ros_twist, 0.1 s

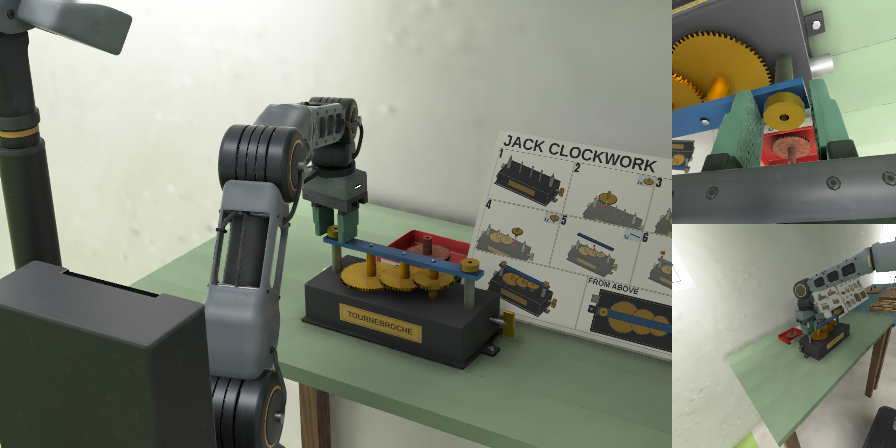R 551 128 146, 1 0 -100, 19 98 0, 38. Base. Camera -885 -710 893, 79 46 -41, 49 -87 -3

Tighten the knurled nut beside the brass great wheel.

twist: {linear: {x: 0.001, y: 0.004, z: -0.005}, angular: {x: -0.02, y: -0.03, z: 0.28}}
gripper: {position: 0.000}
cmd_vel: {linear: {x: 0.000, y: 0.000}, angular: {z: 0.00}}
